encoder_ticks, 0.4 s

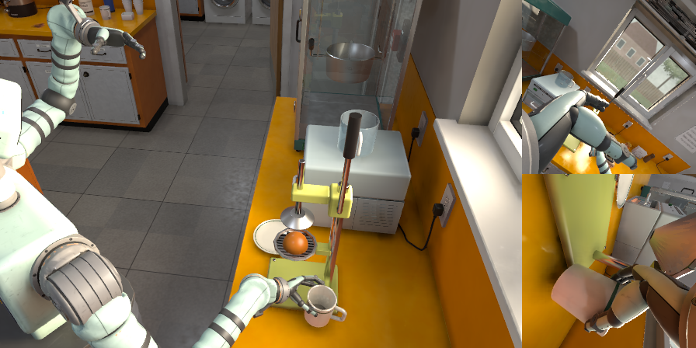R joints 1 24 0 101 148 54 140, 479 -449 1016, 33 -80 -50, 93 38 0, 68, tips 14 0 105, 17 80 105, 3 80 105. L joints 78 48 -7 105 -95 84 -108, 335 55 1620, -46 -88 -13, -88 44 16, 81, tips 13 10 103, 18 -89 104, 3 -89 105. Torso joints 440. Camera -108 -762 1962, 59 52 -62, 66 -75 0
2064,2316,2051,3196,3734,2665,3638,68,14,0,105,17,80,105,3,80,105,2932,2591,1973,3248,962,3005,814,81,13,10,103,18,-89,104,3,-89,105,440

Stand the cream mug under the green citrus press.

2050,2304,2043,3222,3720,2679,3630,53,14,45,97,17,49,103,3,64,104,2931,2592,1974,3249,962,3005,815,81,13,10,103,18,-89,104,3,-89,105,440
